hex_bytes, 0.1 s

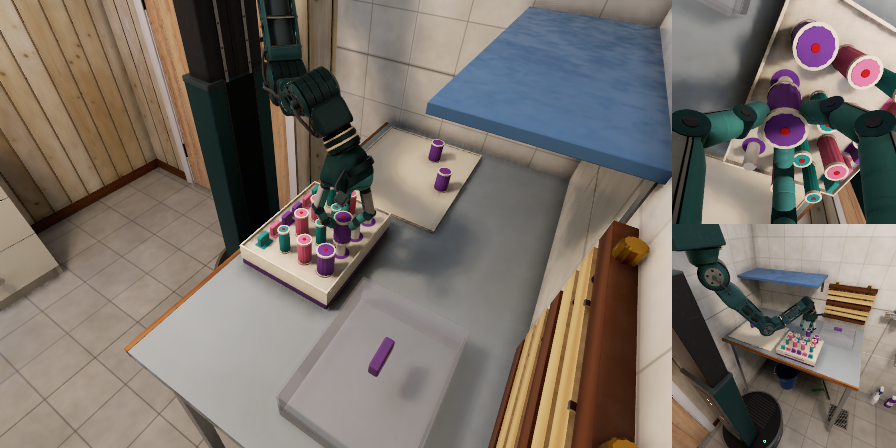R 33 480 527, 0 100 -1, -79 0 61, 29, tips 0 -22 151, 20 12 151, -20 12 151. Base. Camera 1468, 3 68 73, 100 -4 0

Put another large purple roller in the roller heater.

804806866800800800E79800800800800800800800800800800800800
